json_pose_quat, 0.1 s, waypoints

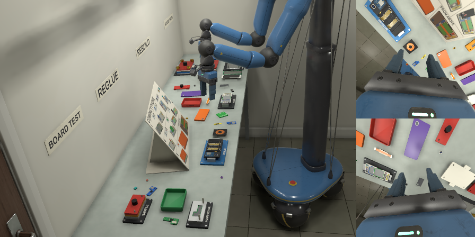R 484 -257 193, 13 4 -99, 26 -97 0, 56. L 588 280 220, 7 5 -100, 36 -93 -2, 61. Base. Camera 890 1826 937, -8 -88 -46, -98 16 -12
{"right": {"position": [0.484, -0.257, 0.193], "rotation": [0.010, -0.989, -0.131, -0.066], "gripper": 0.056}, "left": {"position": [0.588, 0.280, 0.220], "rotation": [0.017, -0.982, -0.184, -0.039], "gripper": 0.061}, "base": [0.000, 0.000, 0.000]}

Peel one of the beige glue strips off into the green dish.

{"right": {"position": [0.475, -0.264, 0.222], "rotation": [0.027, -0.977, -0.129, -0.165], "gripper": 0.050}, "left": {"position": [0.589, 0.325, 0.237], "rotation": [0.058, -0.951, -0.280, -0.114], "gripper": 0.023}}
